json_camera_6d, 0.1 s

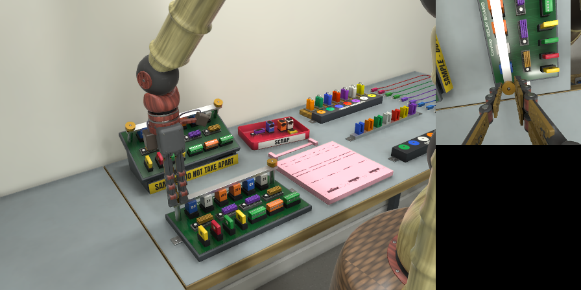R -97 108 884, 7 89 46, 41 39 -83, 24. Base. Camera 589, -6 -89 -46
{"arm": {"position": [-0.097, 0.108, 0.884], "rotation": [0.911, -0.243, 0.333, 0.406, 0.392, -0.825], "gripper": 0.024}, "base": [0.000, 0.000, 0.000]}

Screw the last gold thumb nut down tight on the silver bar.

{"arm": {"position": [-0.097, 0.108, 0.883], "rotation": [0.992, -0.010, -0.122, -0.103, 0.463, -0.881], "gripper": 0.014}, "base": [0.000, 0.000, 0.000]}
